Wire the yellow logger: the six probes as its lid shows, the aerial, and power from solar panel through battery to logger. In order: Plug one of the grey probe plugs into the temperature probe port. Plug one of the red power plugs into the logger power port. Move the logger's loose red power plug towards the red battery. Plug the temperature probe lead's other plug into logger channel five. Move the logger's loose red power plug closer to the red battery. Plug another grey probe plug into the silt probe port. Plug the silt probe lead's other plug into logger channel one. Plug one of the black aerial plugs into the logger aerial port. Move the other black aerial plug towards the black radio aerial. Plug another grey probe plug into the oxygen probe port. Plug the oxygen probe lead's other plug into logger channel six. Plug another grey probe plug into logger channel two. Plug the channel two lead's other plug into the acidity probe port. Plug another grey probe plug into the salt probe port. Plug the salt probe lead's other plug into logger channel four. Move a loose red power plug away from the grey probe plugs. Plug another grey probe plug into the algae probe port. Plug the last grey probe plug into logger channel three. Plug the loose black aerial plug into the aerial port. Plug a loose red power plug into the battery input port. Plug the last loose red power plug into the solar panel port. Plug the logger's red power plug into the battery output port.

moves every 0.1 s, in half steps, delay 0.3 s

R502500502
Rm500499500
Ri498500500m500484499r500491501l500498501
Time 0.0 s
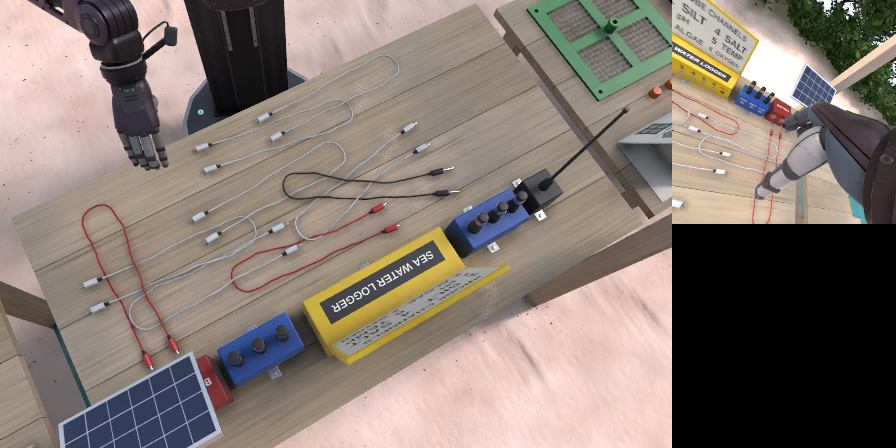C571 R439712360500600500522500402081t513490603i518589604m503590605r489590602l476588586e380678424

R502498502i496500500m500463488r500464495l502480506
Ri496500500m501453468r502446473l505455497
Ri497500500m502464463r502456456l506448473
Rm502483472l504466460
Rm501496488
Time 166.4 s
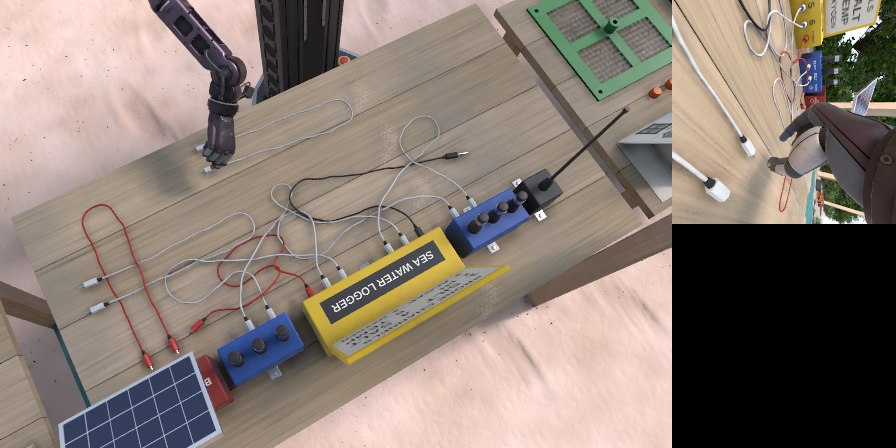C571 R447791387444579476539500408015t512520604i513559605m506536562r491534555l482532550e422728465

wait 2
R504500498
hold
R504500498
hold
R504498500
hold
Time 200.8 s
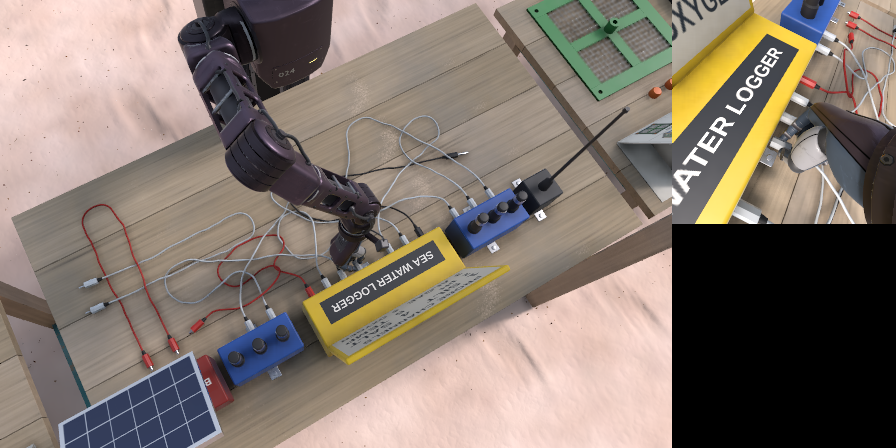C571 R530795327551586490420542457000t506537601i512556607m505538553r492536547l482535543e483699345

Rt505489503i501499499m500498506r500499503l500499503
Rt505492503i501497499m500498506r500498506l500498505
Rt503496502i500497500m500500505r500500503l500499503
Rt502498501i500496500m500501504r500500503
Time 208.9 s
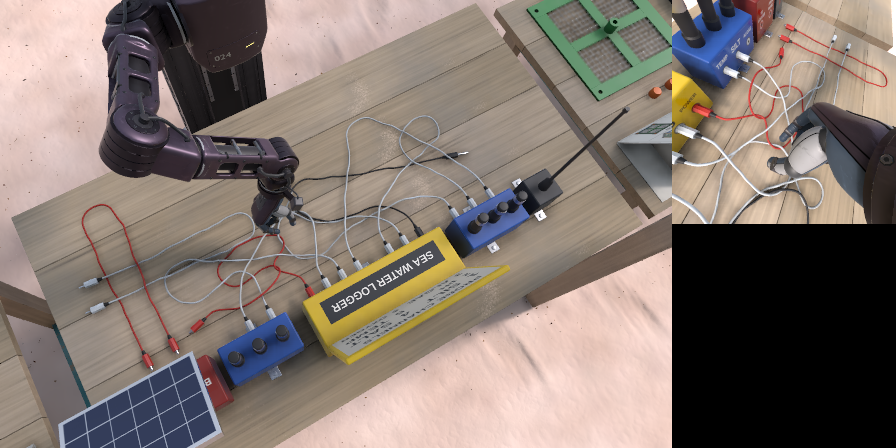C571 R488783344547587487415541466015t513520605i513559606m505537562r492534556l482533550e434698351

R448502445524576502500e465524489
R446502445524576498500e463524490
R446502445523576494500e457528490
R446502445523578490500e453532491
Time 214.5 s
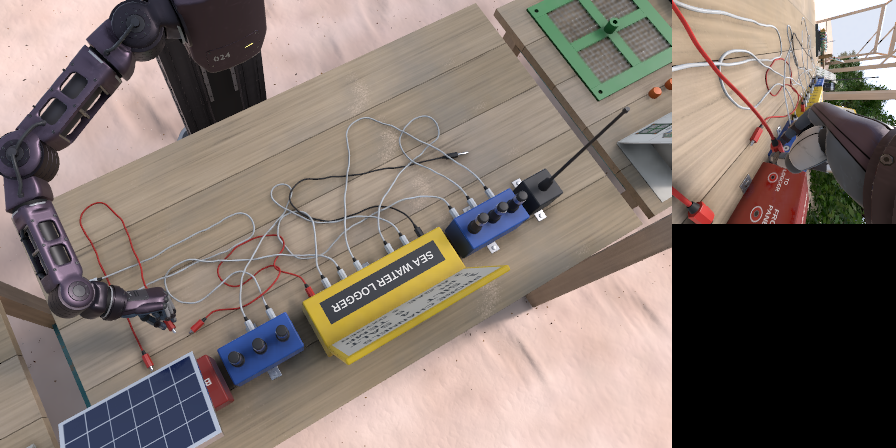C571 R432787298538579452578501563003t512527605i513549606m506537553r492534548l482534543e375738361

R506502622500454500500t503523491i504478490
R506506620500454500500t504524490i504476489
R508508616502456500500
R507512610502458500500
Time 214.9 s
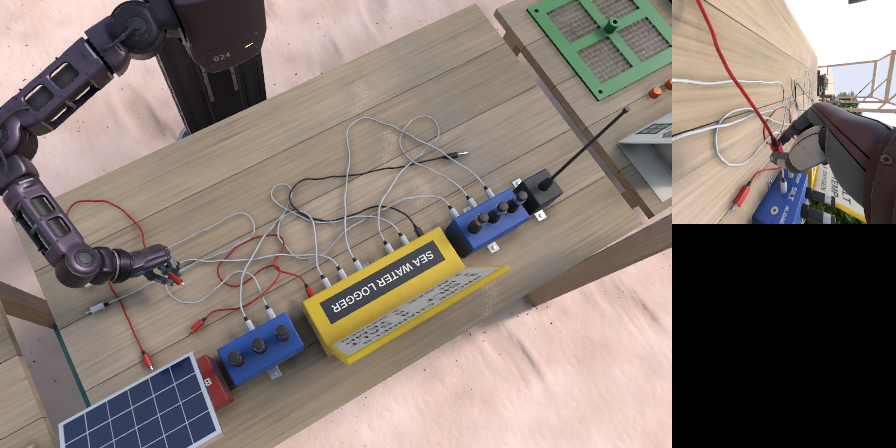C571 R433786321550579463557502582003t513527604i514548606m506538553r492535547l482535542e366734368

R507516608502458500500
R509518606502460500500
R508516604504460500500
R508516604504460500500
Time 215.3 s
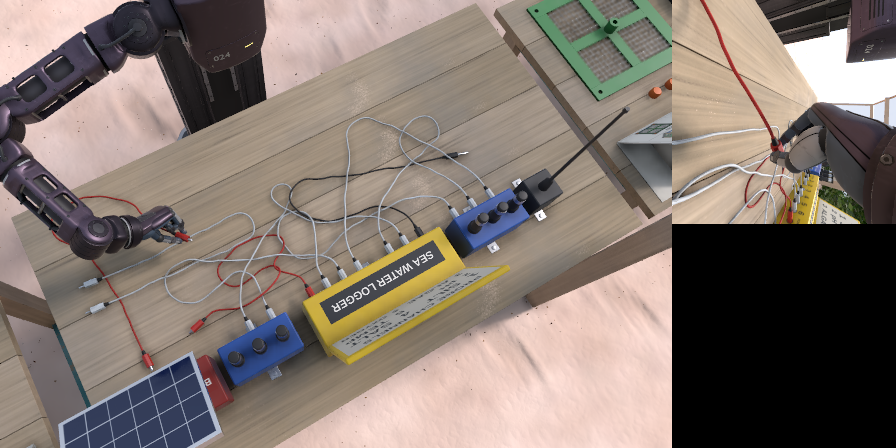C571 R434788343558579479531503595003t513528604i513548606m506538553r492536547l482535542e361732374

R508518602502462500500
R508520596502464500500t503520492i504479490
R509522586502468500500t503522491i505477489
R512528563502476500500t503523490i505476488
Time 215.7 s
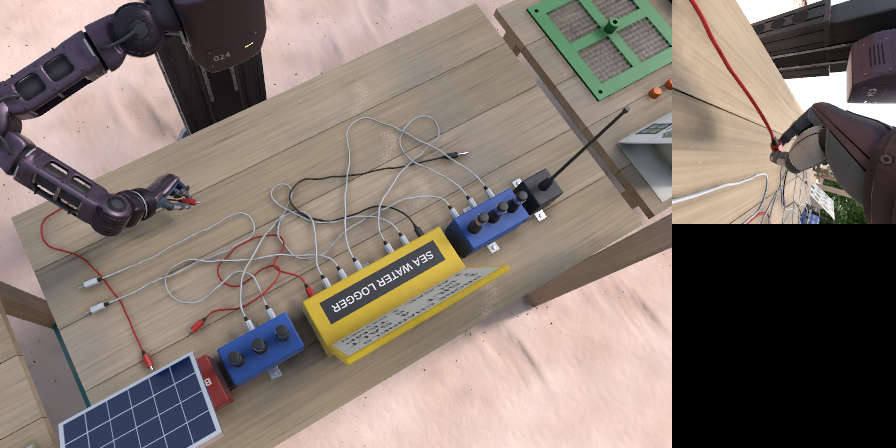C571 R435791364561579496505501600003t513528604i513548606m506538553r492536547l482535542e359731376

R516534543502484500500t502517494i503483493e516516480
R518538518t501511497i502489496
R517538506
R512530503
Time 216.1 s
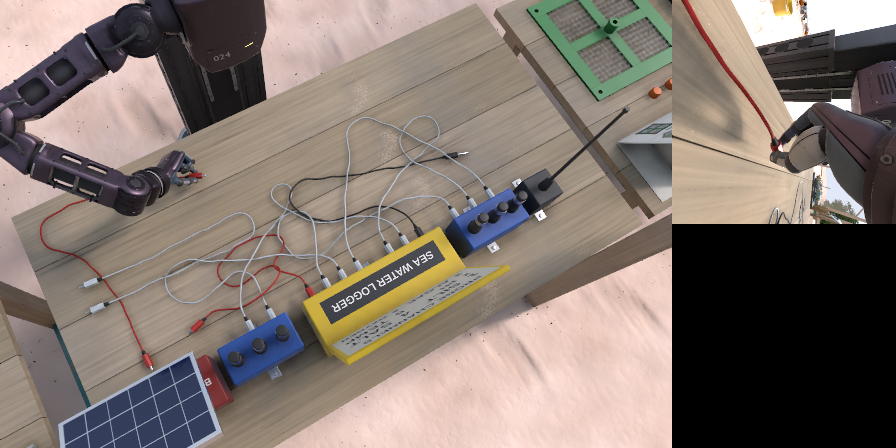C571 R437797379561579508486500599003t513528604i513548606m506538553r492536547l482535542e360733375

R508520503
hold
R502504502
hold
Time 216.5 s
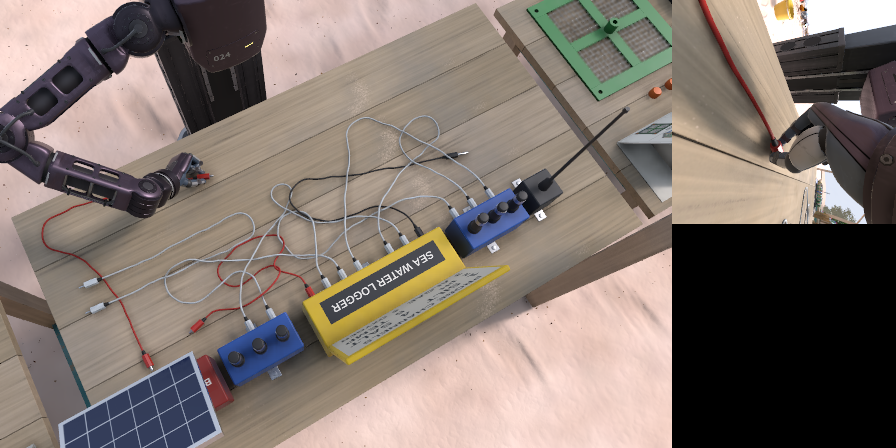C571 R440803381561578510484500599004t513527605i513548606m506538553r492536547l482535542e364737371

R502500500
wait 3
R502500500
hold
hold
Rt501509497i501492497
R500500502t500503499i500497499
Rt500499500i500501500
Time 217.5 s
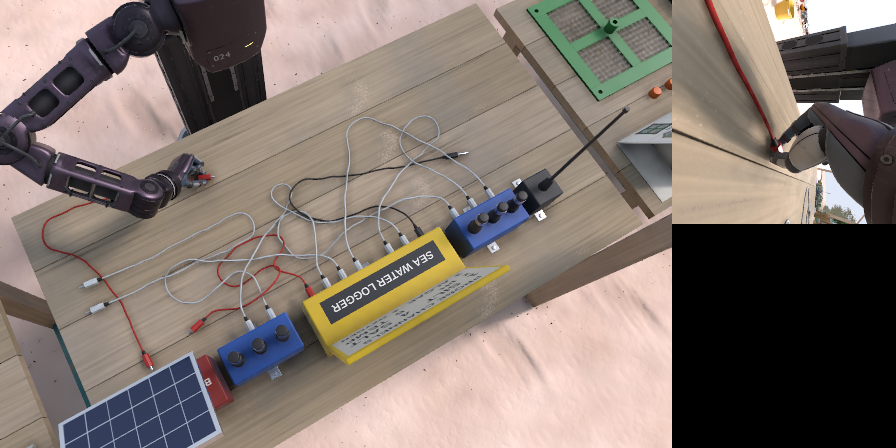C571 R440804381561578510484500599004t513527605i513548606m506538553r492536547l482535542e364738371

R500498504t500497500i500503500
R499486506t500495500i500505500
R497472510t500491500i499511499m500498503r500500503l500499503
R490454519498504500500t500495500i499508500m500497504r500499503
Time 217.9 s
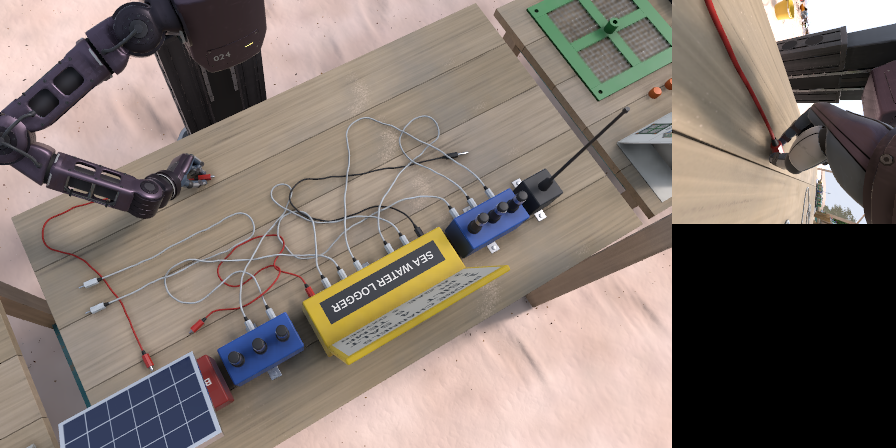C571 R440804381561578510484500599006t513525605i513550606m506538553r492536547l482535542e364738371

R480442522498510500500t500498500m500499504r500498506l500498505
R468446505494528501500t500501500m500500505r500499504l500499502
R462458480490548499500i500499500m500500505
R459474450486570501500m500500504r500500503l501500503
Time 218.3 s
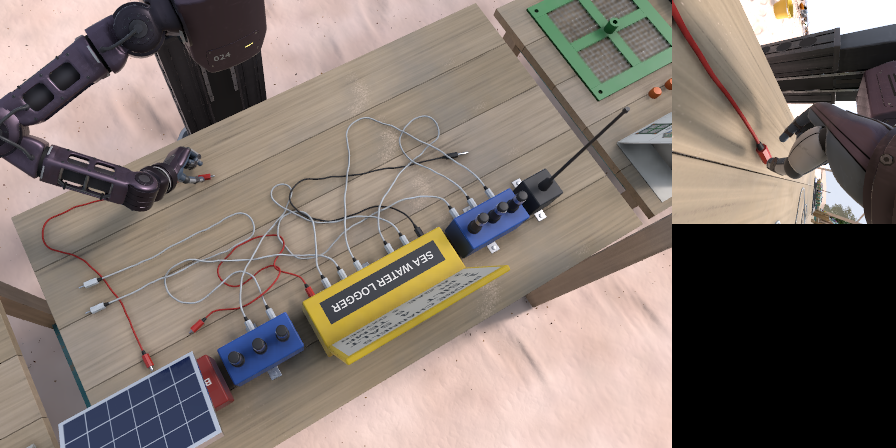C571 R438798383561579508486501599016t513519605i512559606m506536556r492535549l482534545e362735373

R457482430482582504500r500500502
R456488420480590506500m500501501
R458490420483590508500m500501501r500500501
R460492422485584512500
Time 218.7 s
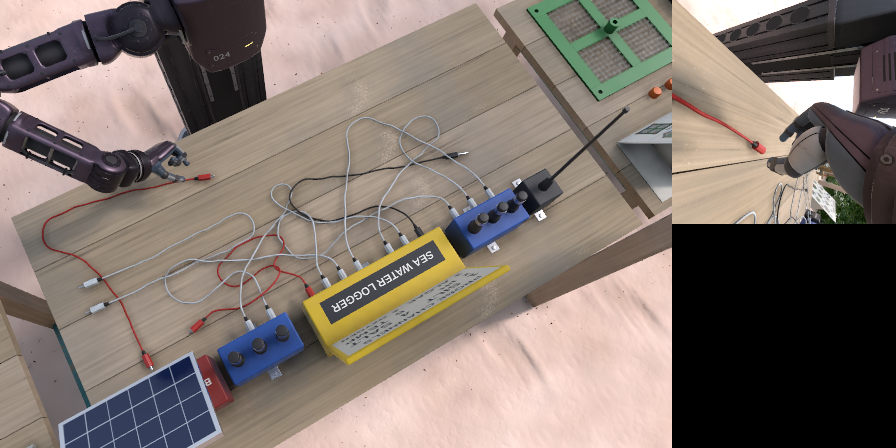C571 R431790377559579481521508597015t513519605i512559606m506536561r492534554l482533548e352723387

R464492425487578513500
R469492433489570511500e510458497
R476492440493564507500e508478495
R478492444496558504500e500512500
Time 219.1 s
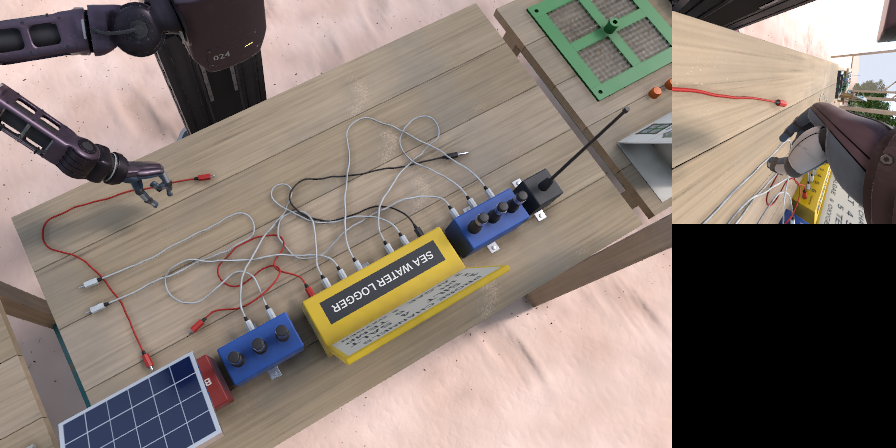C571 R421788360531577445570521568016t513520605i512559606m506537562r492534555l482533550e348713399

R476494438498562502500
R468494425500576496500
R461496411499588490500
R456496406498594484500
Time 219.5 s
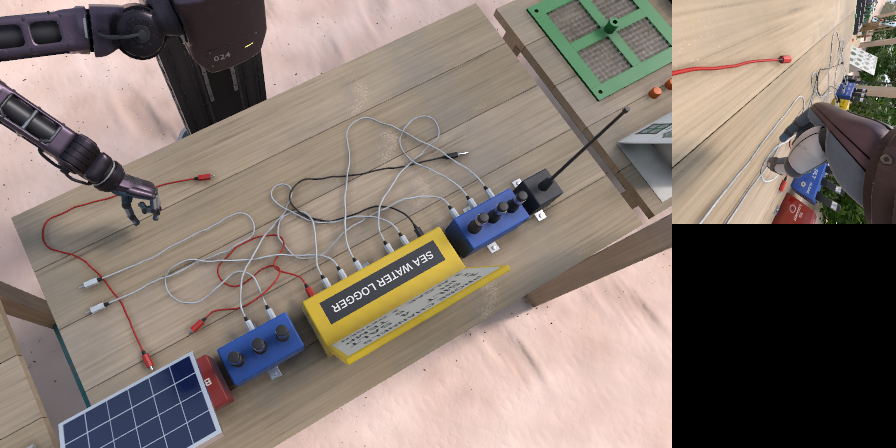C571 R415787348502576435591526533016t513520605i512559606m506537562r492534555l482533550e350708398

R456498404496592482500
R458498406492592483500
R456498404490592483500
R456500406486592485500
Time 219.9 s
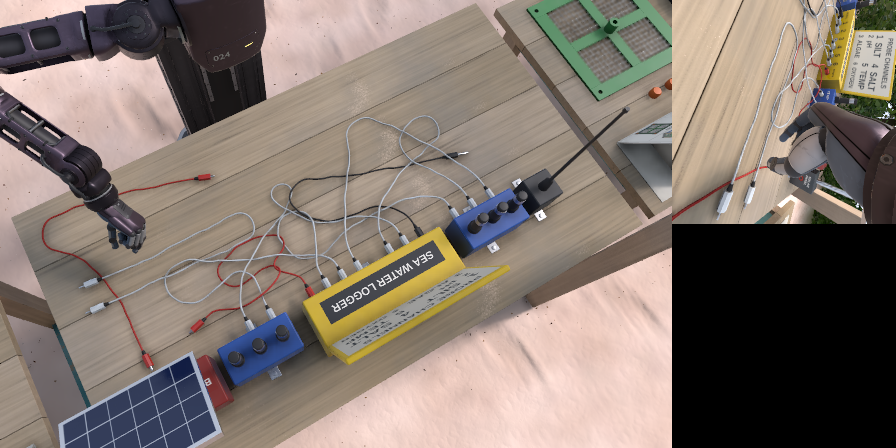C571 R406786332472577443596519478016t513520605i512559606m506537562r492534555l482533550e348719398

R459504412487586487500
R467514429487570491500
R477522448491550495500
R487528475496528498500
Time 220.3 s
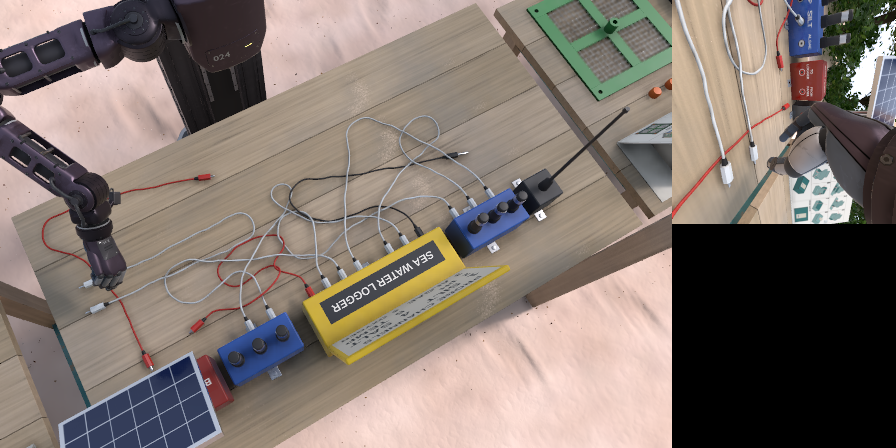C571 R396786314451579462567506426016t513520605i512559606m506537562r492534555l482533550e352725388

R495524492
hold
hold
hold
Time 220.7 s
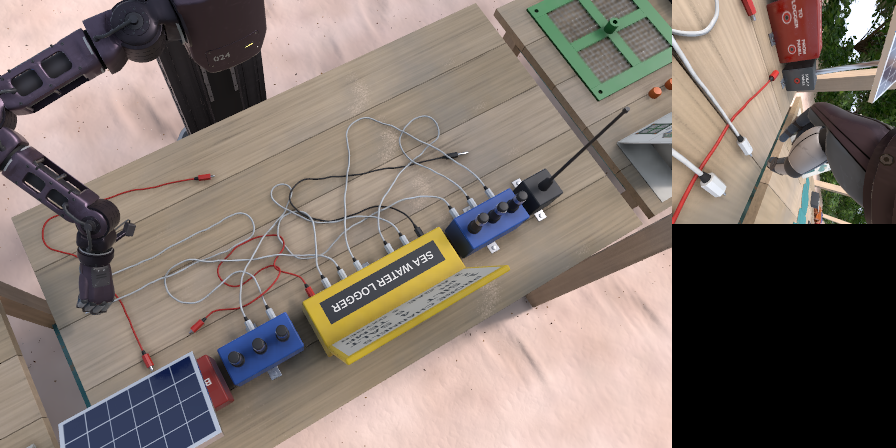C571 R392791305445579474542500409016t513520605i512559606m506537562r492534555l482533550e358729378

R502510502
R502522500
R500536500500498500500
R500544500500496500500
R500544502
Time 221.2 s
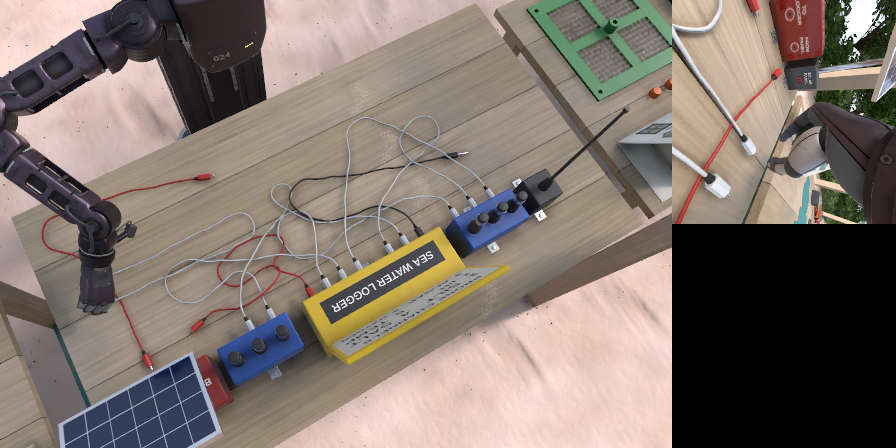C571 R392792305444579474542500409016t513520605i512559606m506537562r492534555l482533550e358730377

R500538502
R502526502
R502516502t500506500i501493500
R500508502
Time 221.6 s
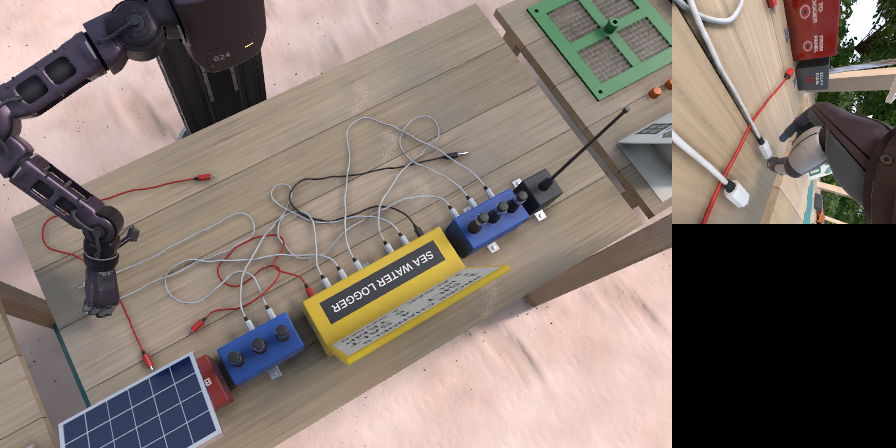C571 R391800305445579473544500410016t513520605i512559606m506537562r492534555l482533550e360731375

Rt500506500i501493500
Rt500505500i501493500
Rt500505500i501492500
Rt500505500i501492499
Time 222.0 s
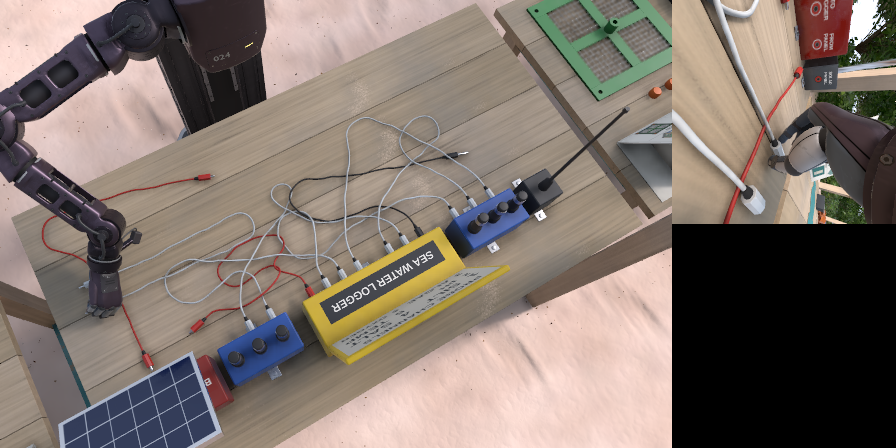C571 R391804305445579473544500410009t513523605i513554606m506537562r492534555l482533550e361733374

Rt500505498i501491497
Rt501514495i502483493m500500498r500500498l500500499
Rt502523490i504476488m500500497l500500498
R502500500t502519493i503482492r500500497
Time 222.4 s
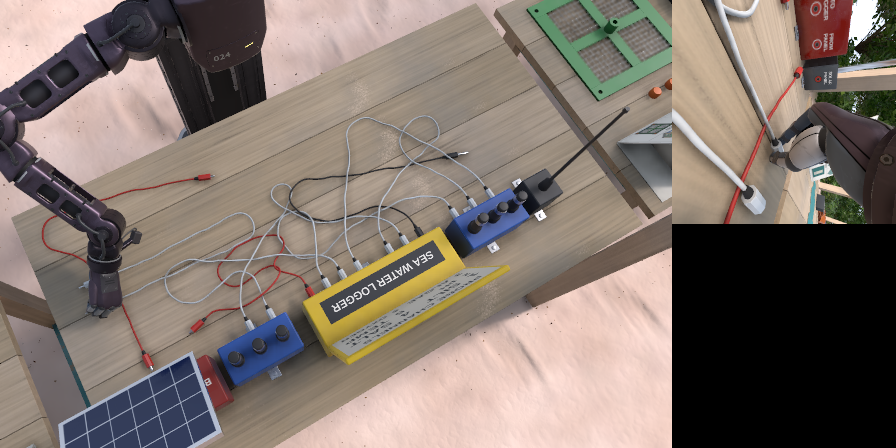C571 R392804305445579473544500410004t513527605i513550607m506537562r492534555l482533550e361733374

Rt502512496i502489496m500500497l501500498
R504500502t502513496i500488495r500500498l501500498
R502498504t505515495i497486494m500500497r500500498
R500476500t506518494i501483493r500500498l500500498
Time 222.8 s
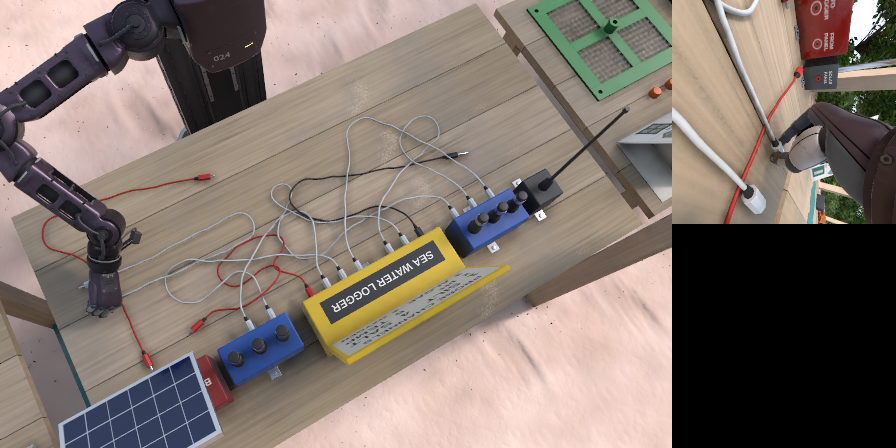C571 R391804305445579473544500410002t512528604i516548606m506537559r492534553l482533548e361733374

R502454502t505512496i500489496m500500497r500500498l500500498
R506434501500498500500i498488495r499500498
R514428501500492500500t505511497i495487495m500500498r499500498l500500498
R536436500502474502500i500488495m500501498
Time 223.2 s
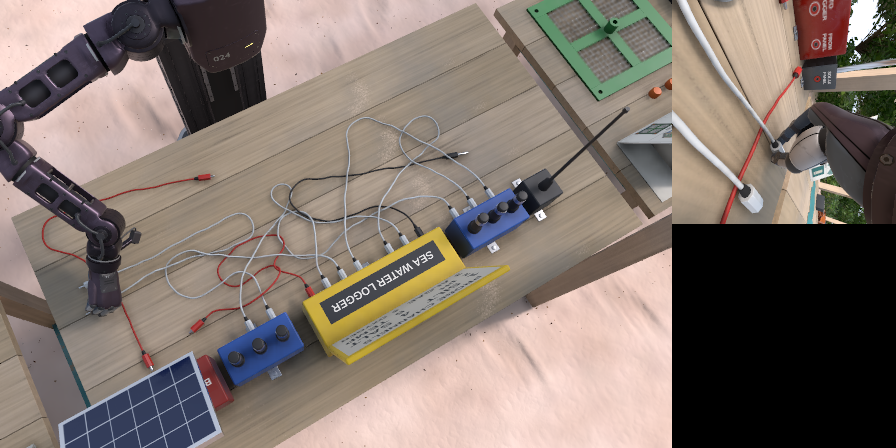C571 R391802305445579473544500410002t512528604i517548606m506537556r492534551l483533546e360732375

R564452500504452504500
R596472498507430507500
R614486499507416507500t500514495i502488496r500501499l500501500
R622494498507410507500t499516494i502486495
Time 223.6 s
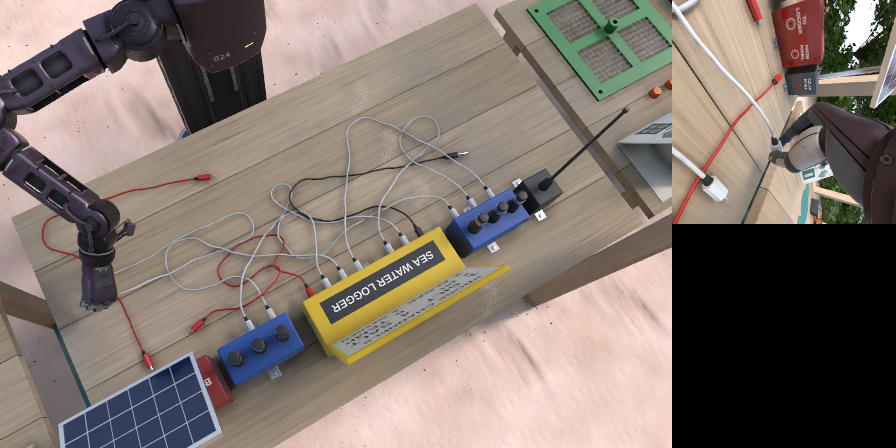C571 R394790305447579470550501413003t515527605i513548606m506537554r491534549l482533544e357729378

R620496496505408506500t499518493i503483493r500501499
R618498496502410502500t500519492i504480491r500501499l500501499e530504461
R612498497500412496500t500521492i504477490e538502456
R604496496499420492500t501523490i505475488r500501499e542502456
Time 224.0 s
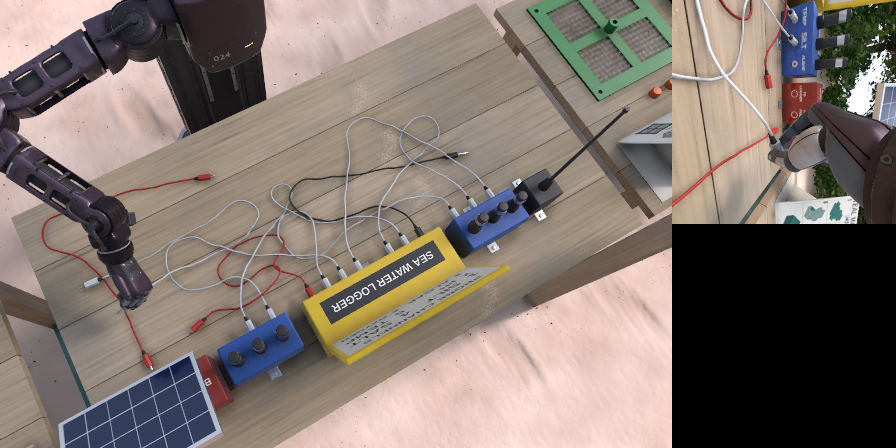C571 R415786304464579450586507449003t516528604i513549606m506538553r491534548l482534544e360729375

R598496494499424490500r500501500
R592496491501430492500
R587500487501436492500t500523490
R572506481501454494500
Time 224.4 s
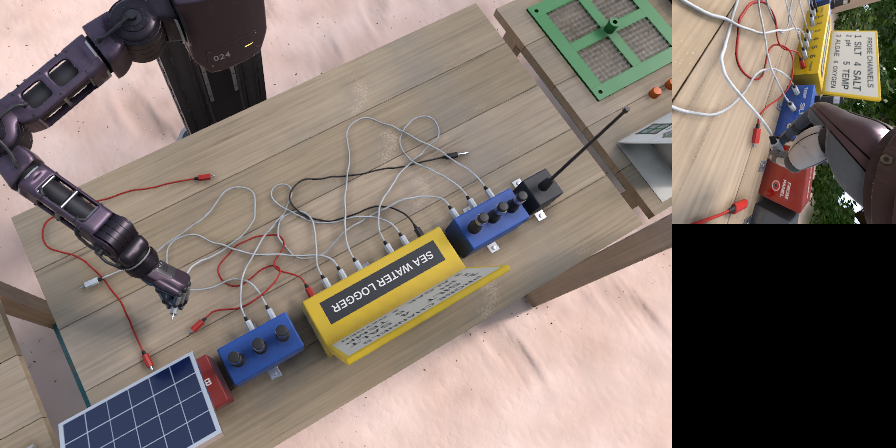C571 R438786303498579439600507505003t515528604i514548606m506538553r492535547l482535543e367730367

R552510475501474494500
R530510475500488498500
R516508482t499519493i504480491
R507504491t498512496i502486495
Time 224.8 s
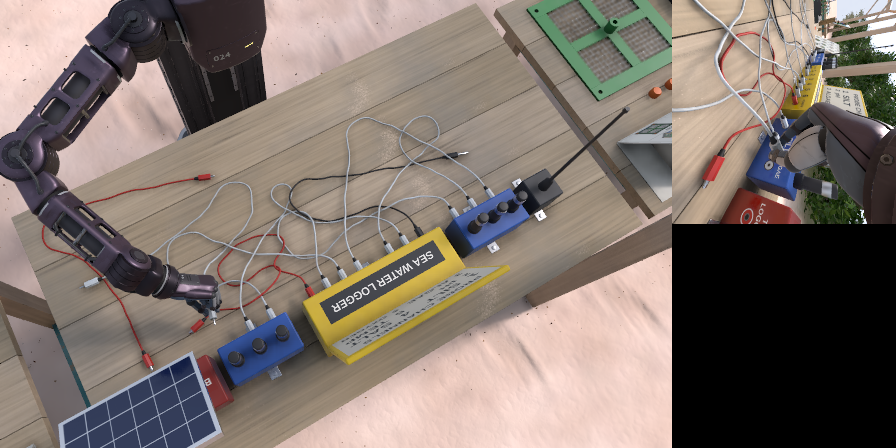C571 R455786300526579445590501545002t515528604i513548606m506538553r492536547l482535543e379735358

R504502498t498511497i502488496
hold
hold
hold
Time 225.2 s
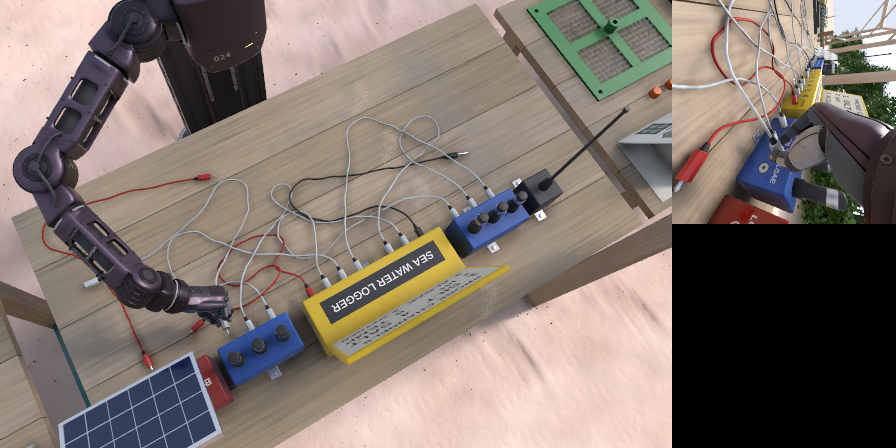C571 R459788295530579446587500549003t514528604i513549606m506538553r492536547l482535543e385738354

hold
hold
R498496504
hold
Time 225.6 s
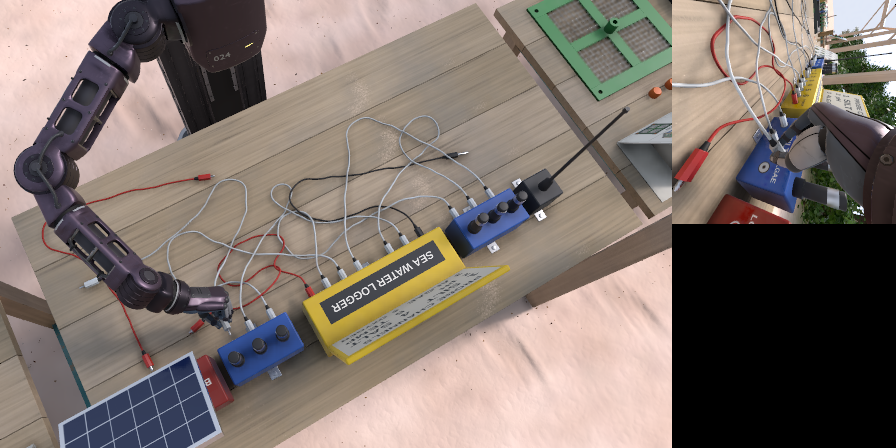C571 R459788295530579446587501549004t512527605i513549606m506538553r492536547l482535543e385738354

hold
hold
R500516498504500502500
R499534492508502503500
R497546488511502505500
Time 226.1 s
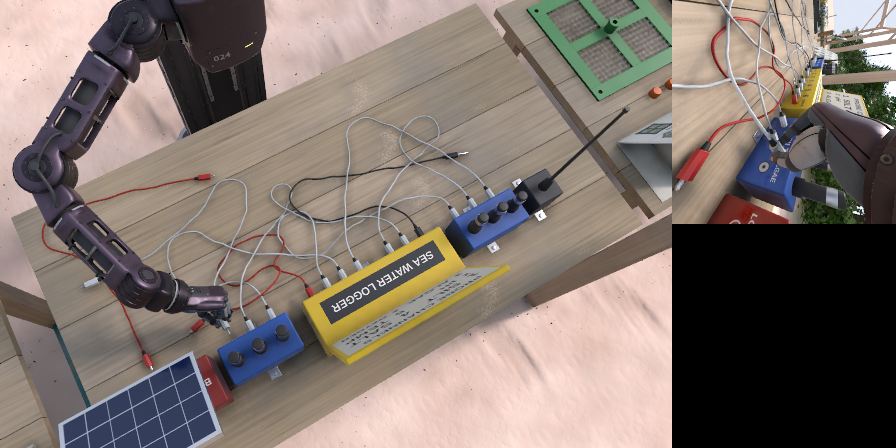C571 R459788296530579446587501549004t512527605i513549606m506538553r492536547l482535543e385737355

R499544488509502507500
R501528490
R505512491502500502500
R507498491
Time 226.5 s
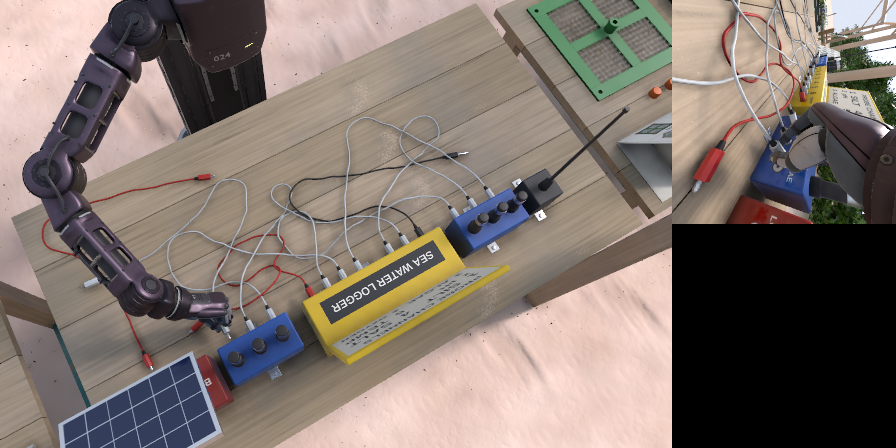C571 R458794294528582450587500549004t512527605i513549606m506538553r492536547l482535543e388740353

R507496491
R505494493
R506492495
R504492498
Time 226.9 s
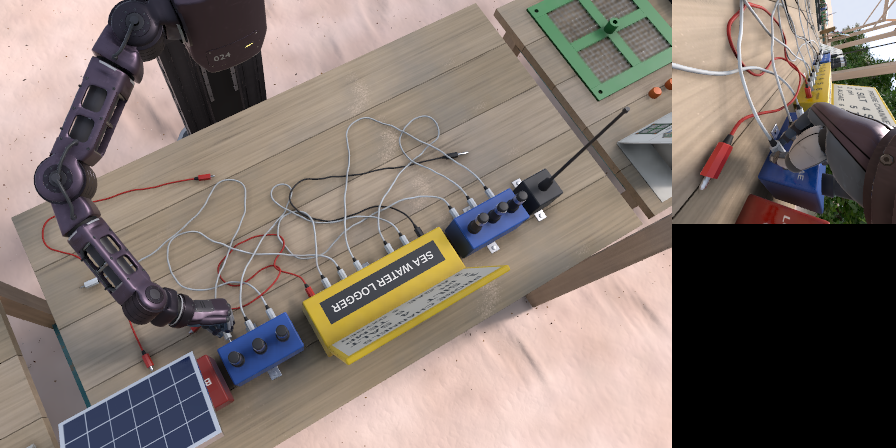C571 R459797292527583452588500548004t512527605i513549606m506538553r492536547l482535543e392742352

R504494498t501515495i503486495
Rt501517493i503483493
Rt501519492i503481492
Rt500521491i503479490
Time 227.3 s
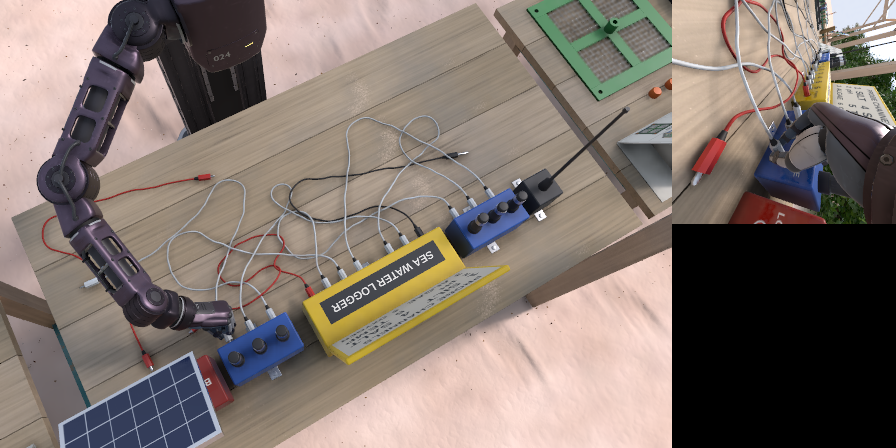C571 R460796291527583452588500548004t513527605i513549606m506538553r492536547l482535543e393742351

Rt501523490i505477489
Rt501524490i504476488
R502498498t503533483i507467481
R503498494t504536480i508464477
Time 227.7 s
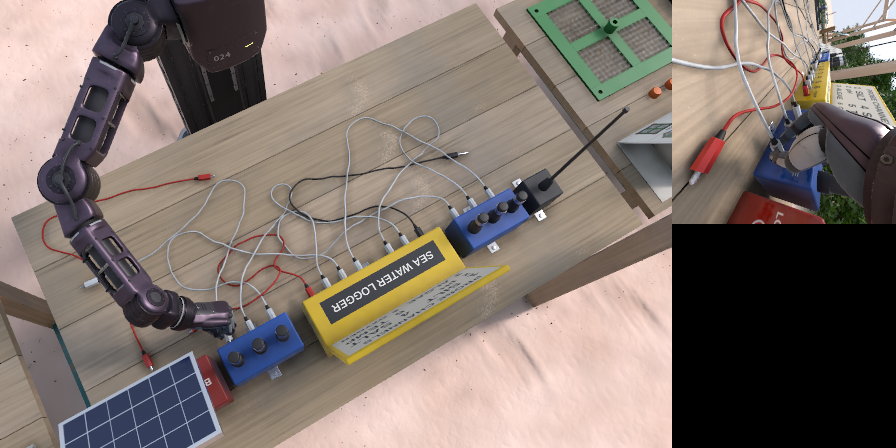C571 R460796290527583452587500548003t514528604i514549606m506538553r492536547l482535543e394742351

R507498487t504537479i508463476
R508498481i508463475
R508498479
R508498477
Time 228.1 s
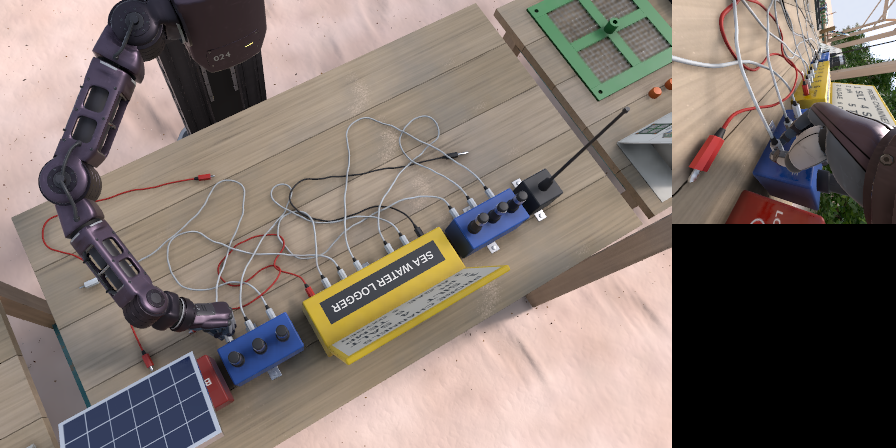C571 R460796290527583452587500548002t514529604i514549606m506538553r492536547l482535543e394742351

R508498479
hold
hold
hold
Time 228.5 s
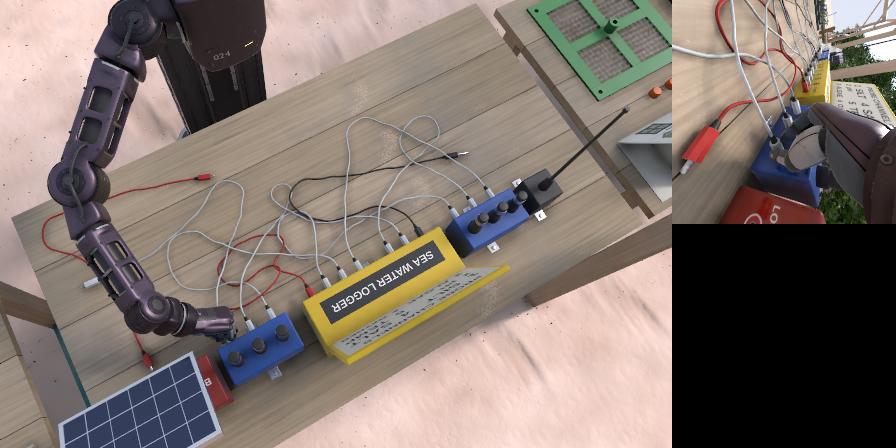C571 R461796288527584452587500549001t515530604i514550606m506538553r492536547l482535543e398743350

R504500496t501526487i505468483
R500500504500500500500t500509497i501488496
R500500504t500499500i500501500
R500496504t500497500i500503500
R499486506t500496500i500505500
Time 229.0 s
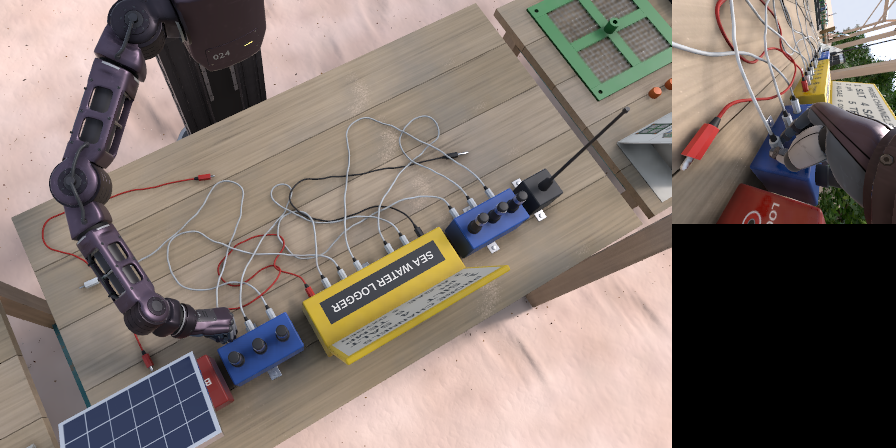C571 R461795287527584452587500549001t516531604i514551606m506538553r492536547l482535543e398743350

R493472513t498490500i499509499m500499504r500500501l500499503
R482452526500504500500t497492500i499507499m500498506r500498505l500499502
R468442539498512502500t497495500i499503499m500498506r500499504l501498505e428456523
R439450550496532504500m499500505l500499502
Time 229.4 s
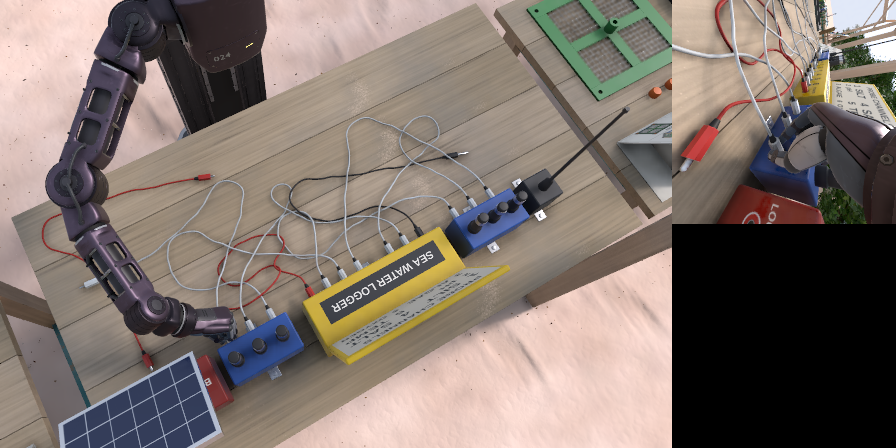C571 R461795288527584453587500549006t516527604i514554606m506538553r492536547l482535543e397742350

R415466555495550507500m499500504r500498503l500500502
R399486552495564507500i500499500m500500502r500498503l500500501
R396498549497572506500m500500502
R392504547497580506500r500500501l501500501
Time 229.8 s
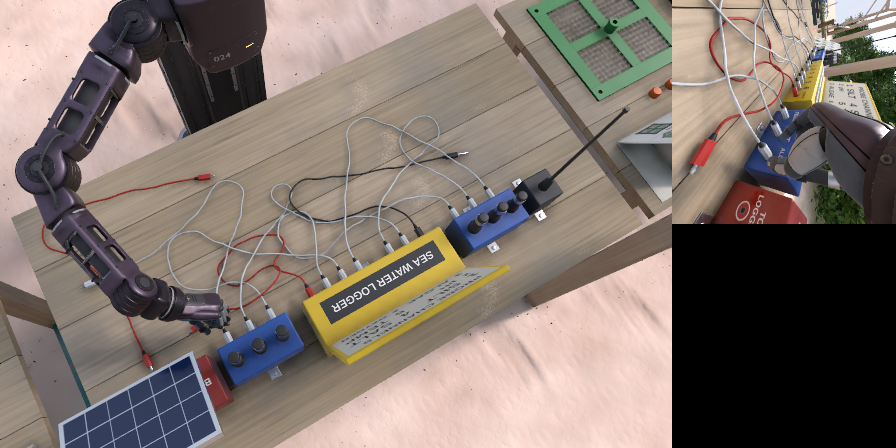C571 R454786294520584449591502541015t513520604i513560605m506536559r492535551l482533547e384735355

R386504548496584504500r500501501l501500501
R380504546494586503500l500500501
R378504542492588499500r500501501l500500502
R375504541492590497500
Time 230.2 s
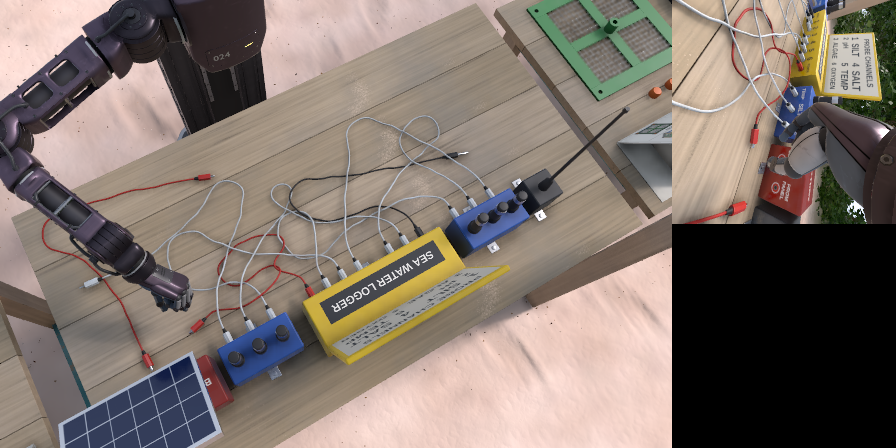C571 R432784303491582444600508495015t513520604i513559605m505536562r492533554l482533548e365729369

R375506541489590495500
R387512537490580497500e476498545
R407522531490566499500
R438528520494544501500
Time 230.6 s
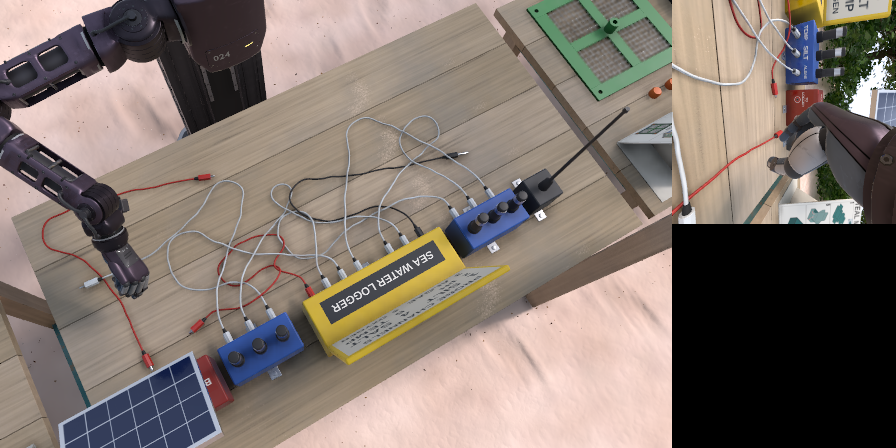C571 R407785312461580455580506441015t513520604i513559605m505536562r492534555l482533550e354727383

R473526509498522500500
R492520503
R500512502
hold
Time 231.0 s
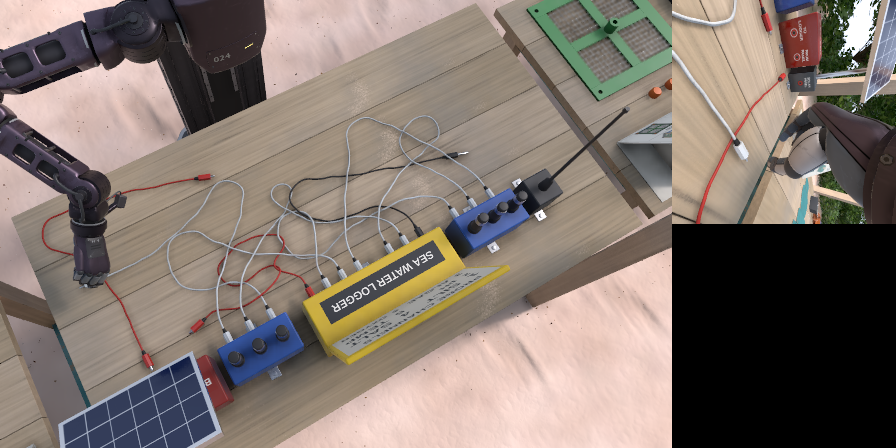C571 R387789319445579472545499411015t513520604i513559605m505536562r492534555l482533550e351727389

hold
hold
hold
hold
